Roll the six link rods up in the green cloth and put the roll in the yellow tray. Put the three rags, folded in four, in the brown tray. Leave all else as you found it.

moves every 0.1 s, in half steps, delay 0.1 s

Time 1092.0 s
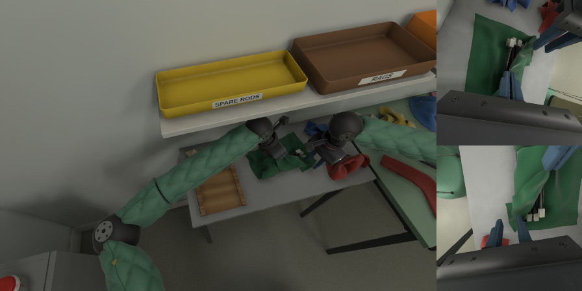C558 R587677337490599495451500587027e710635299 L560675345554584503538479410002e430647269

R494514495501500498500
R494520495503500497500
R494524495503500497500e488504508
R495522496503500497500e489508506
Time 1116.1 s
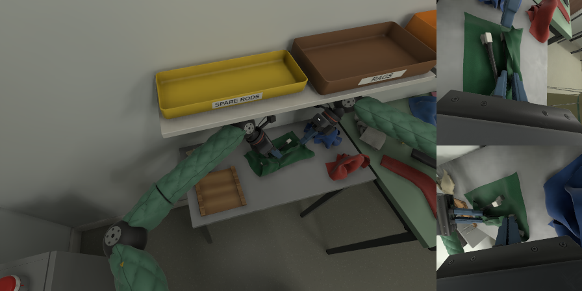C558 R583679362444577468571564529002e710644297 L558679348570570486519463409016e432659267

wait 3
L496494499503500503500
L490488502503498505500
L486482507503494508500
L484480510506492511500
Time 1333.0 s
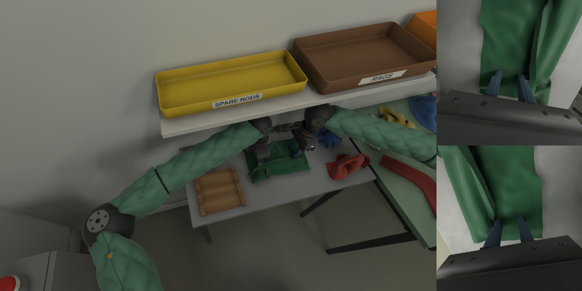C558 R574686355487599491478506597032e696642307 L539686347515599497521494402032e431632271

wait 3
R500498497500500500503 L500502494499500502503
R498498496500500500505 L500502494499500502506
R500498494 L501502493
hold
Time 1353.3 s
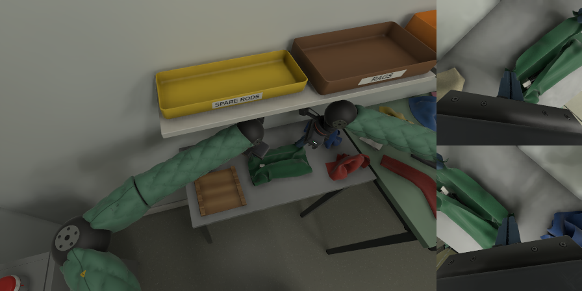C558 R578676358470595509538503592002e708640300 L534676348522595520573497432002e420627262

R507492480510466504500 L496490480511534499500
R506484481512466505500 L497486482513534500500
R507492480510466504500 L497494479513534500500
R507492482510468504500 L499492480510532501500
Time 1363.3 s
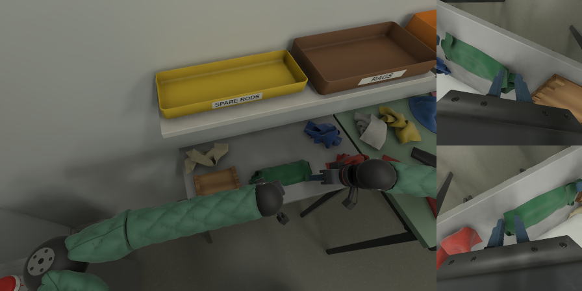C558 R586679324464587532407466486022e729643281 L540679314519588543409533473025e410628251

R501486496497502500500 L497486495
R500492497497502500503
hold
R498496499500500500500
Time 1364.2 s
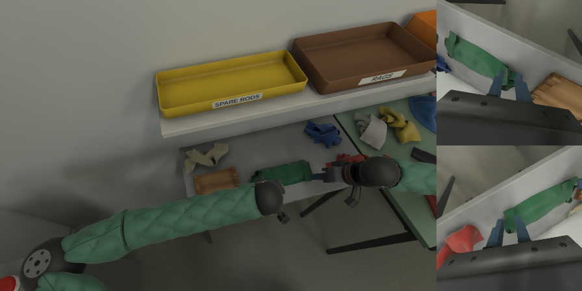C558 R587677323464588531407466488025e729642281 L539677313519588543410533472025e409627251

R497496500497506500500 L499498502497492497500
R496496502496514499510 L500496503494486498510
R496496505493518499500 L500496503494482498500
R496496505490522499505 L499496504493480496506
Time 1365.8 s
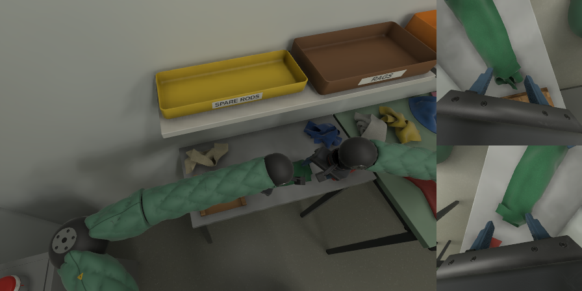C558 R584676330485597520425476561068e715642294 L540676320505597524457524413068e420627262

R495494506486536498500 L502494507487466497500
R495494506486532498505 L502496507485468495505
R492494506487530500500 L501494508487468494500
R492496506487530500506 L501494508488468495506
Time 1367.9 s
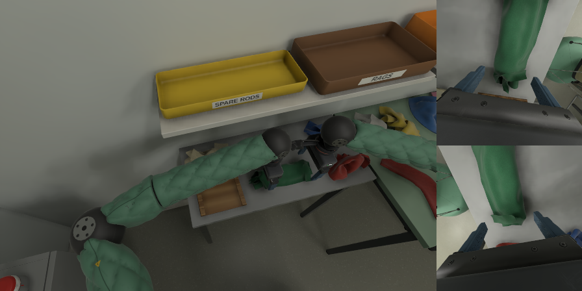C558 R580677334494600499478500598100e703644302 L542677326505600501521500402100e427631268

R495522496501500496500e486506507 L501522496499500504500
R495522496501500496500 L503522497499500504500
R495520496501500496503 L501522496500500503503
R495520496501500496500 L501520496500500503500
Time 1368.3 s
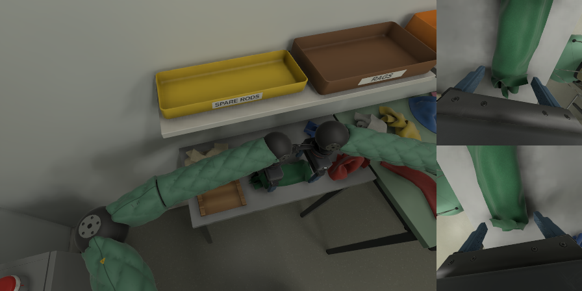C558 R580682334497600500479500598100e702645303 L542682326502600500521500402100e429632269

R495516496 L501518496500500503500
R495512496501500498500 L501514498500500503500
R497510497501500498500 L500510497500500503500
hold
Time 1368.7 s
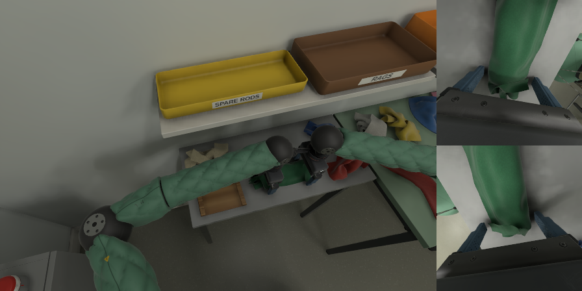C558 R579686333499600500479500598103e701647303 L543686325500600500521500402103e430634270

hold
hold
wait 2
L500496500
hold
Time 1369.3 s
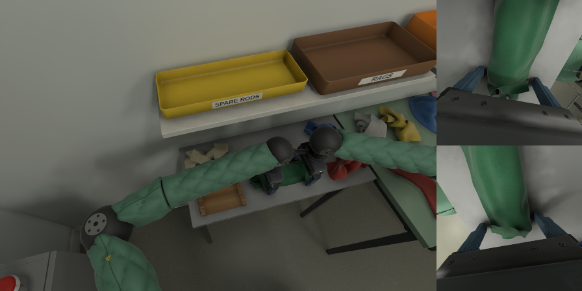C558 R579686334499600500479500598103e700647303 L543687325499600500521500402103e430634270

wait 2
R498496499501500498497 L498498499500500500497
hold
R497498500500500500500 L499498502
R497498500500500500497 L499496502500500500497
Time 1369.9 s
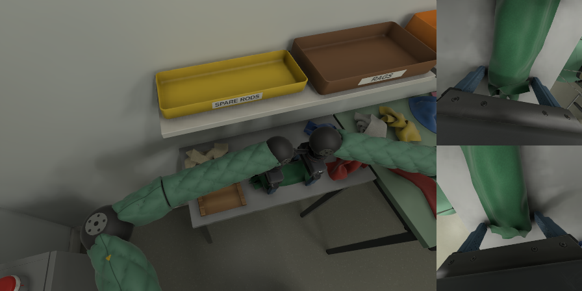C558 R579686334500600501479499598100e700646304 L543687326499600500521500402100e430634270

R499498502 L499496502
R499496502500500500497 L499496502500500500497
R499496502 L499498502
R499496502500500500497 L499498502500500500497
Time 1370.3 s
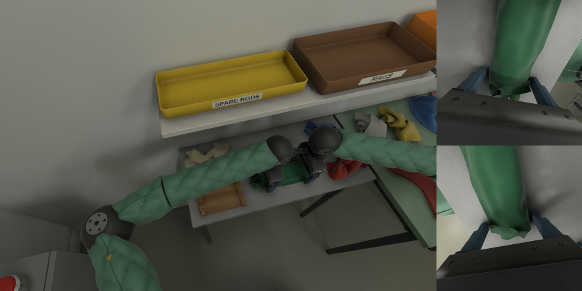C558 R579686334500600500479500598094e700647304 L542687327499600500521500402094e430634270

L497498500
R497496500500500500497 L497496500500500500497
hold
R497498500500500500497 L500496500501500498497
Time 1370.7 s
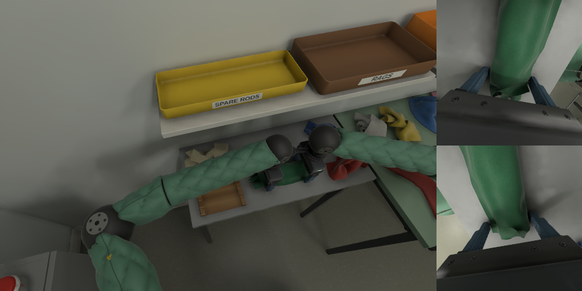C558 R579686335500600500479500598088e700647304 L542687327499600500521500402088e430634270

R500498500 L500498500
R500496500500500500497 L498498499500500500497
L498498499
R498498499501500498497 L498498499500500500497
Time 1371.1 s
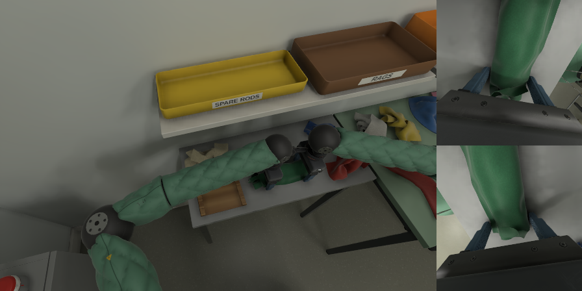C558 R579686335500600500479500598082e700647304 L542687327499600500521500402082e430634270

hold
R498496496500500500497 L498496499500500500497
R500496497
R498498499500500500497 L500496497500500500497
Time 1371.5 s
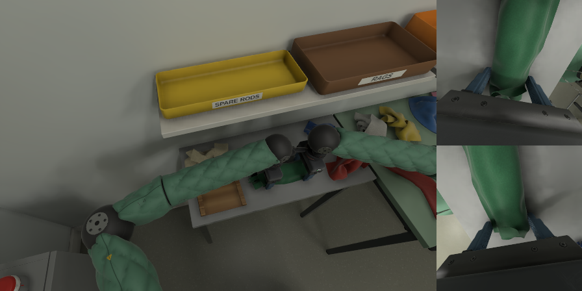C558 R579686335500600500479500598076e700647304 L542687328499600500521500402076e430634271

R498498499
hold
R500496497500500500497 L498498499500500500497
hold
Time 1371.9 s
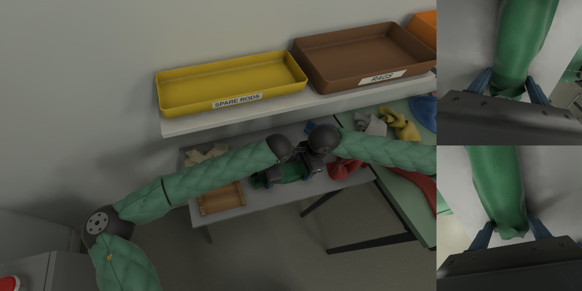C558 R579686335500600500479500598070e700647304 L542687328499600500521500402070e430634271

R498496499500500500497 L498498499500500500497
hold
hold
R498498499
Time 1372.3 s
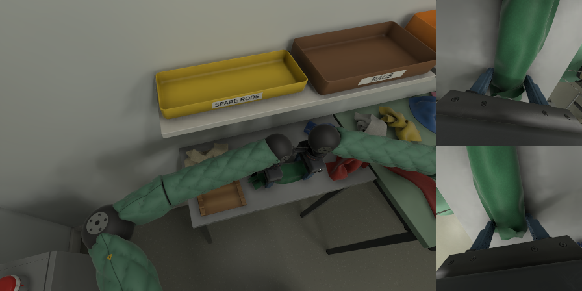C558 R579686335500600500479500598067e699647304 L542687328499600499521500402067e430634271

hold
hold
hold
hold
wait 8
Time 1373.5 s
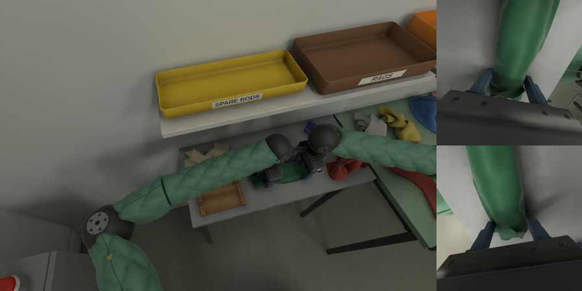C558 R579686335500600500479500598067e699647304 L542687328499600499521500402067e430634271

hold
hold
hold
hold
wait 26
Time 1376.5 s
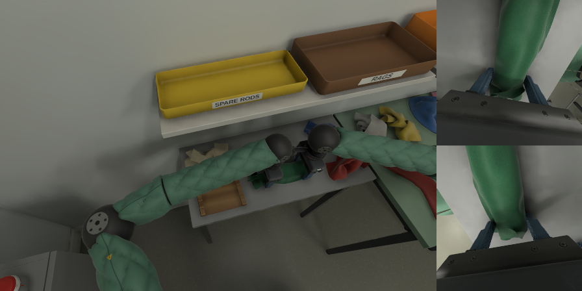C558 R579686335500600500479500598067e699647304 L542687328499600499521500402067e430634271

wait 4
R498496499500500500497 L498496499501500498497
R498496499500500500509 L498496499501500498509
R498496499503500500497
L498498499500500500497
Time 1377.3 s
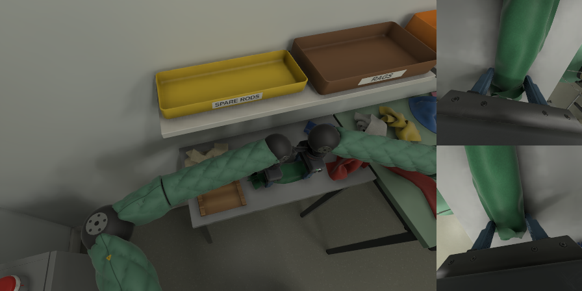C558 R579686336500600500479500598066e699647304 L542687328500600500521500402066e430634270

R500498497500500500500
hold
hold
R498496499500500500497 L500496497500500500497
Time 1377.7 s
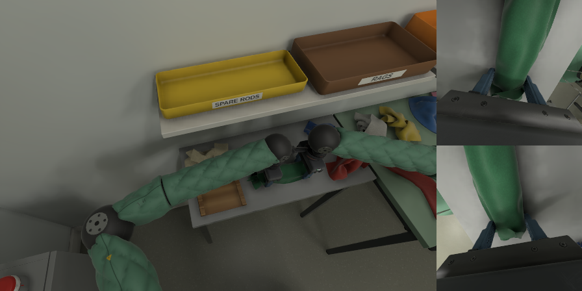C558 R579686335500600500479500598061e700647304 L542687328500600500521500402061e430634270

R498496499500500500509 L500496497500500500496
R498496499500500500497
L498498499500500500497
hold
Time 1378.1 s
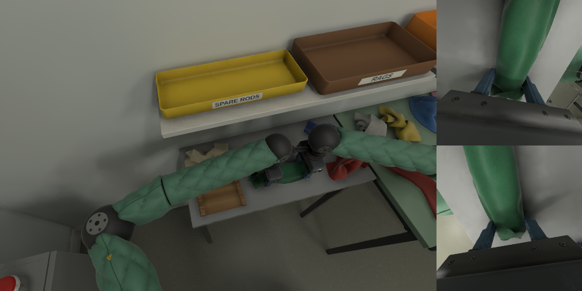C558 R579686336500600500479500598055e699647304 L542687328499600500521500402054e430634270

R498498499501500498497
hold
hold
R498496499500500500497 L498498499500500500497
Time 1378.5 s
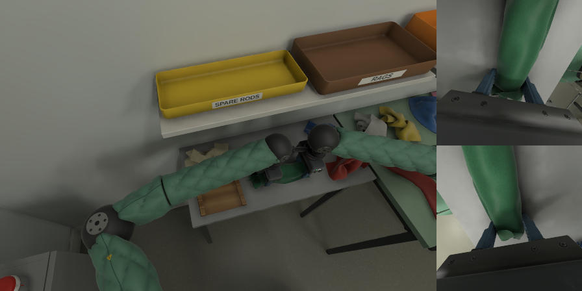C558 R579686336500600500479500598053e699647304 L542687328499600500521500402054e430634270

L498498499500500500496
R498498499500500500497
L498496499500500500497
hold
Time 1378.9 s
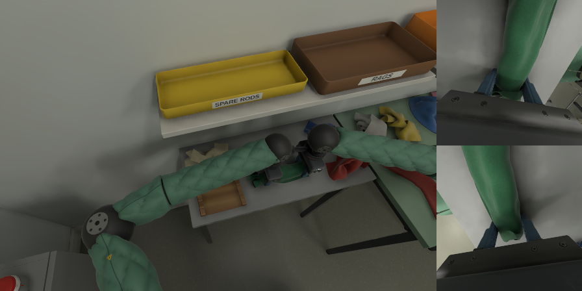C558 R578686336500600500479500598048e699647304 L542687328499600499521500402048e430634271

hold
R500496497 L500498497503500500497
hold
L498496499500500500500
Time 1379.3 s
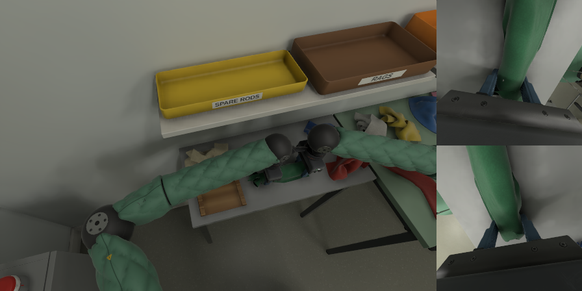C558 R579686336500600500479500598048e699647304 L542687328499600500521500402045e430634270

L498496499
R498498499500500500497
R498498499500500500496 L500498497500500500497
R498496499500500500509 L498498499500500500496
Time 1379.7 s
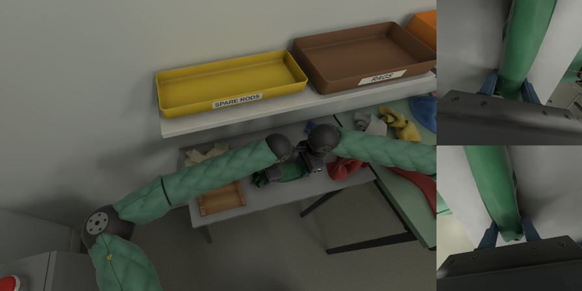C558 R578686336500600500479500598046e699647304 L542687328499600500521500402044e430634271

R500496497500500500497
R500496497500500500509
L500496497
R498498499500500500509 L500496497500500500496
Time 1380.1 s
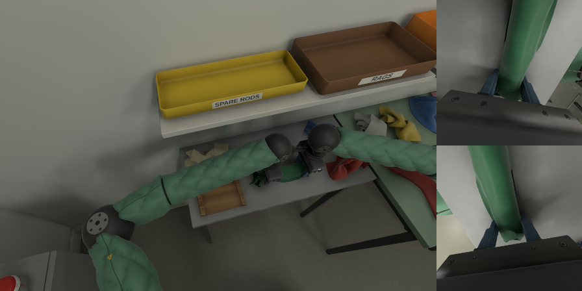C558 R579686336500600500478500598047e699647304 L542687328499600500521500402043e430634271

L500496497500500500509
L498498499500500500497
L498498499501500498496
L498498499501500498509
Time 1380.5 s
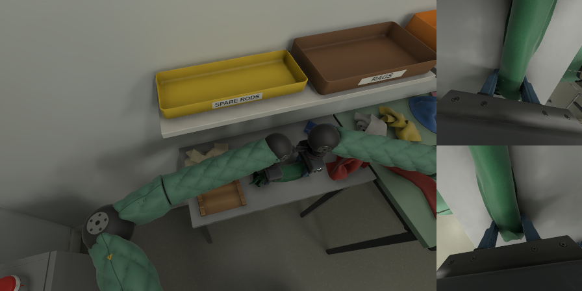C558 R579686336500600500478500598047e699647304 L542687328499600499521500402041e431634271

L500496497500500500497
hold
hold
hold
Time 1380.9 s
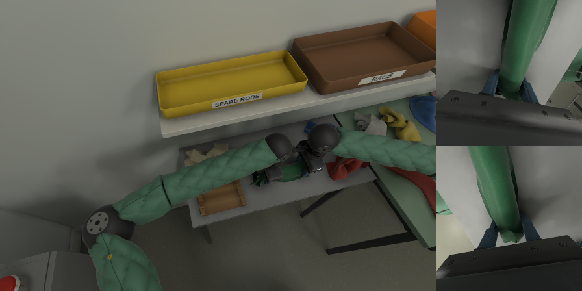C558 R579686336500600500478500598047e699647304 L542687328499600500522500402040e431634271

hold
hold
L498498499500500500496
L500498497500500500509
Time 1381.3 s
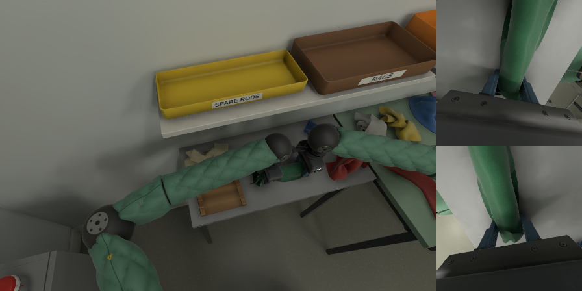C558 R579686336500600500478500598047e699647304 L542687328499600499522500402040e431634271

hold
L500496497501500498497
L498496499500500500496
L498498499500500500509
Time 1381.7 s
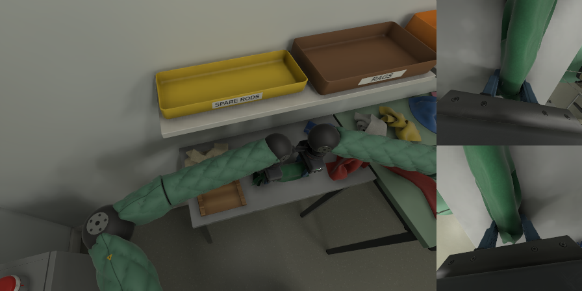C558 R578686336500600500478500598046e699647304 L542687328500600500522500402038e430634271

hold
hold
hold
hold
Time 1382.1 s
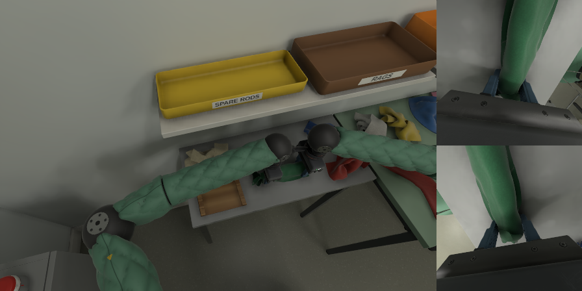C558 R578686336500600500479500598046e699647304 L542687328499600500522500402038e430634271

hold
R500494497 L498492496
R500490497 L498490496e503494503
R500486497 L498486496
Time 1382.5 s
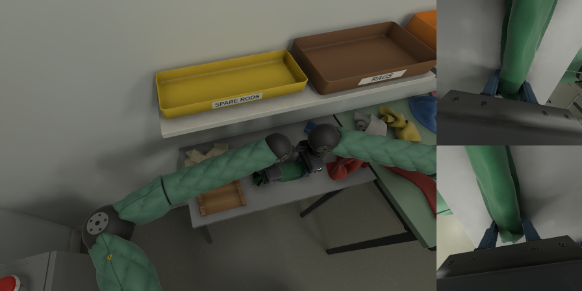C558 R579686336500600500479500598046e699646304 L542686328499600500522500402038e430633271

R500484497 L500484497
R500482497 L500484497
R500482497 L500484497
R498484496 L498484496
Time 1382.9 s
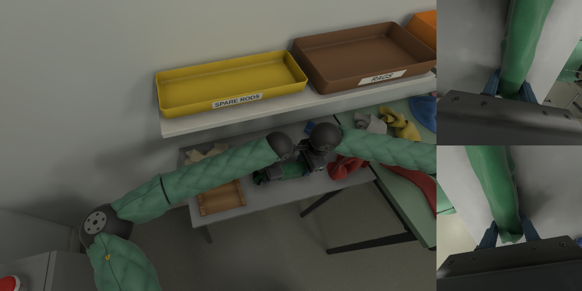C558 R579683336500600500479500598046e699645304 L542683328500600500522500402037e430631271

R498486496500500500497 L498486496
R498488496500500500509 L498488496
R500490497 L500490497
R498492499500500500497 L500492497
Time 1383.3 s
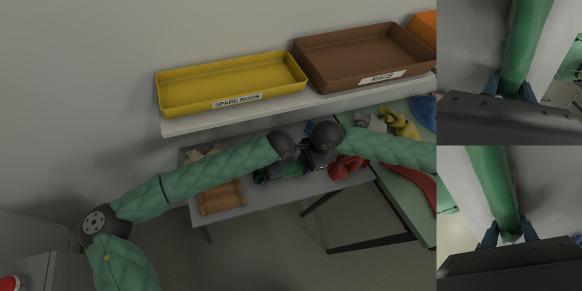C558 R579681335500600500479500598044e699645304 L542682328499600500522500402038e430631271

R498494499
hold
R498498496501500498497
hold
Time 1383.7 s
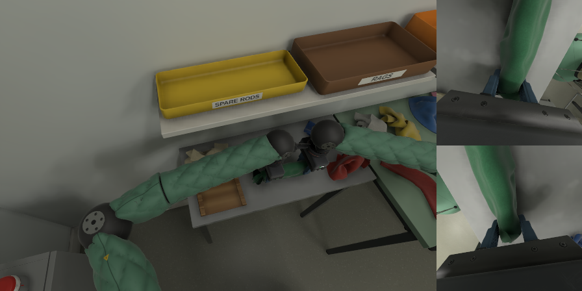C558 R579681335500600500479500598038e699644305 L542681328499600500522500402037e430630271

hold
hold
hold
R501494493 L501494493
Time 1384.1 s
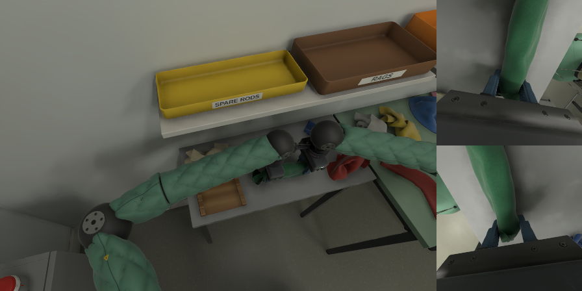C558 R579681335500600500479500598039e699644305 L542681327499600500522500402037e430630271

R502492486 L502492486
R503488481 L503488481
R503488479 L503488479
R503486476 L503488476
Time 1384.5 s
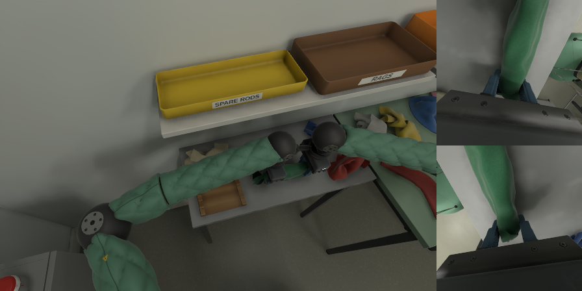C558 R579679332500600501479500598038e700644304 L543680324499600500522500402037e430630270

R504486474 L504486474
R505486473500500500497 L505486473
R505486473500500500509 L504486474
R504486474e507494498 L504486474
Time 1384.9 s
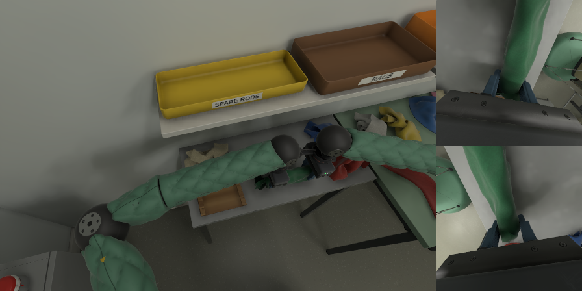C558 R581677327500600501479499598038e702643303 L544678319499600500522500402037e429629270

R502486473 L504486474
R503486476 L504488477500500500497
R503488479500500500497 L503488479500500500509
R503490484500500500509 L502490483
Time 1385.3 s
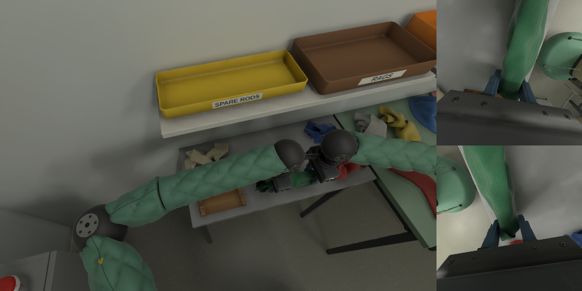C558 R581675322500600501479499598038e703642302 L545675315499600500522500402035e428628269

R500492487 L502492486
L501496493500500500497
R498496496
hold
